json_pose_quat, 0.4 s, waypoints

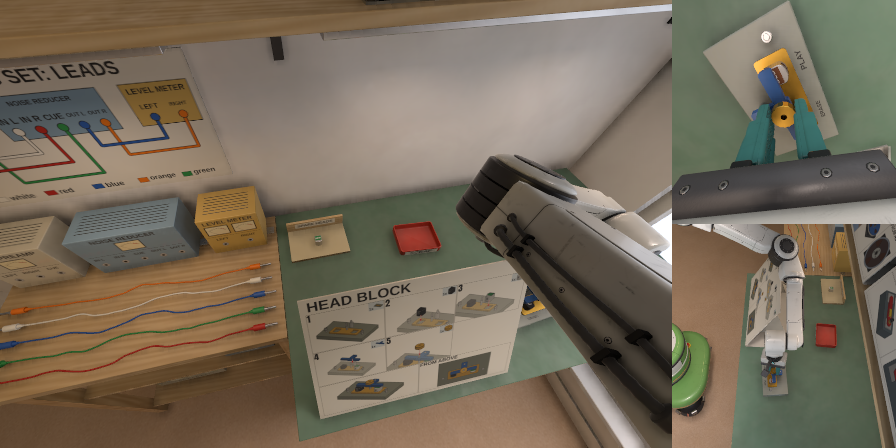R 642 -368 66, 0 0 -100, -98 21 0, 25. Base. Camera 514 178 681, 58 -14 -80, -24 -97 0
{"arm": {"position": [0.642, -0.368, 0.066], "rotation": [0.001, -0.629, 0.777, 0.001], "gripper": 0.025}, "base": [0.000, 0.000, 0.000]}

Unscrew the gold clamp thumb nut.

{"arm": {"gripper": 0.040}}
